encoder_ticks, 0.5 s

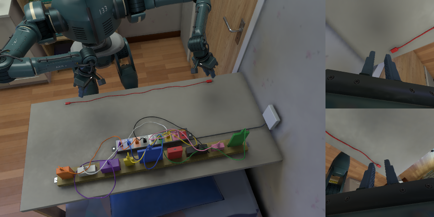R joints 102 27 -102 124 95 -100 44, 331 -133 129, 4 -37 -93, 77 -58 26, 23. L joints 118 76 -124 110 69 -85 -29, 433 465 122, 17 38 -91, -87 -37 -32, 23. Torso joints 407. Base. Camera 1084 -27 1052, -50 19 -85, 35 94 0
3213,2354,888,3457,3134,907,2551,23,3392,2913,633,3303,2833,1077,1717,23,407,0,0,2048

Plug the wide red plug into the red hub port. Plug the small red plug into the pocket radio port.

3207,2398,741,3536,3122,905,2422,23,3264,2933,646,3350,2677,1034,1588,23,407,0,0,2048
